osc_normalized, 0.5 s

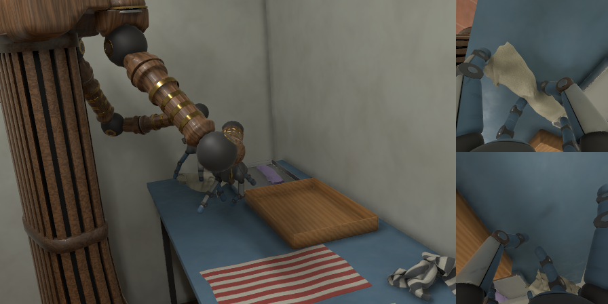R 431 -226 88, 3 24 -97, -13 96 24, 25, tips 0 -22 179, 146 0 157, 0 22 179, -146 0 158. L 536 90 92, -6 3 -100, 62 78 -1, 32, tips 0 24 179, 116 0 177, 0 -28 179, -116 0 177. Base. Camera -580 -1548 725, 59 76 -26, 77 -63 -8

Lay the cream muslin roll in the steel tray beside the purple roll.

[0.000, 0.000, 0.000, 0.000, 0.000, 0.000, 0.74, 0.000, 0.000, 0.000, 0.000, 0.000, 0.000, 0.000, 0.000, 0.000, 0.000, 0.000, 0.000, 0.052, 0.083, 0.000, 0.064, 0.027, 0.498, 0.83, 0.000, 0.000, 0.000, 0.000, 0.000, 0.000, 0.000, 0.000, 0.000, 0.000, 0.000, 0.000, 0.000, 0.000, 0.000]
